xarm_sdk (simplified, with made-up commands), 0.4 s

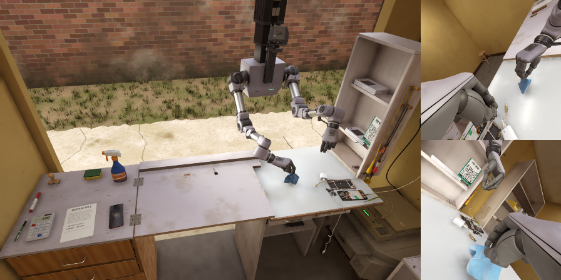R 701 -85 76, 37 45 -81, 52 63 58, 0, tips 17 42 123, 21 56 125, 5 53 124, -12 43 56, -28 40 51. L 701 97 211, 0 0 -100, -75 66 0, 0, tips 14 -43 124, 21 -52 126, 5 -51 125, -12 -41 60, -27 -39 55. Base. Camera 1651 -857 1086, -79 22 -57, 26 96 0
right.set_servo_cartesian([700.6, -85.2, 76.1, 144.3, -0.2, 140.6])
right.set_gripper_position(0)
right.move_thumb(16.6, 42.1, 122.5)
right.move_index(21.2, 56.0, 124.8)
right.move_middle(5.0, 52.5, 123.6)
right.move_ring(-11.8, 42.9, 55.5)
right.move_little(-27.7, 40.0, 51.0)
left.set_servo_cartesian([700.9, 96.8, 211.3, 180.0, -0.1, -131.2])
left.set_gripper_position(0)
left.move_thumb(14.5, -42.6, 123.7)
left.move_index(20.9, -52.3, 125.8)
left.move_middle(5.0, -50.9, 124.9)
left.move_ring(-11.6, -41.4, 59.9)
left.move_little(-27.4, -38.9, 55.0)
base.move(0.0, 0.0, 0.0)

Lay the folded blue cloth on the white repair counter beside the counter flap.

right.set_servo_cartesian([684.9, -105.0, 66.9, 144.4, -0.2, 140.6])
right.move_thumb(16.6, 53.7, 117.8)
right.move_index(20.3, 49.3, 122.3)
right.move_middle(5.0, 48.3, 121.9)
right.move_ring(-11.6, 42.4, 55.6)
right.move_little(-27.4, 39.6, 51.1)
left.set_servo_cartesian([700.9, 96.7, 211.1, 180.0, -0.1, -131.2])
left.move_thumb(14.6, -45.9, 122.8)
left.move_index(20.9, -48.7, 124.7)
left.move_middle(5.0, -51.2, 124.8)
left.move_ring(-11.8, -41.3, 60.0)
base.move(0.0, -0.1, 0.0)
